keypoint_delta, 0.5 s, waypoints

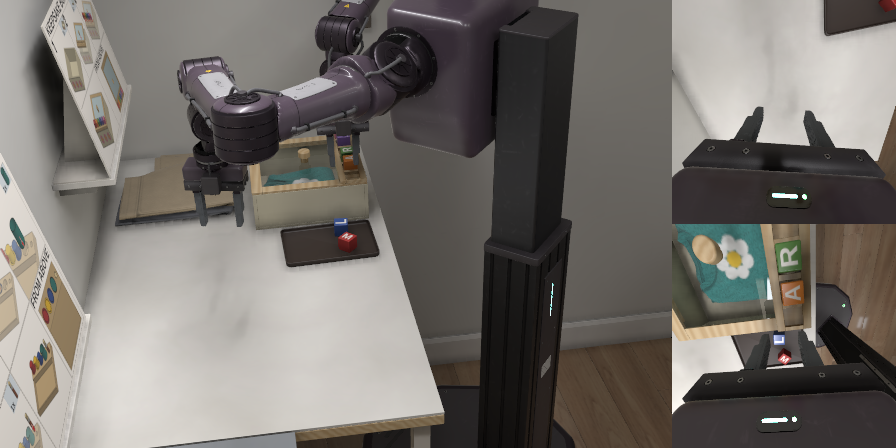R -29 942 1805, 0 100 0, 100 0 8, 40. L -260 899 1503, 0 100 0, 99 0 -12, 58. Base. Camera 1096, -3 52 85, 100 5 0

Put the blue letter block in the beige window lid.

R490555445499500503499501497 L500500500
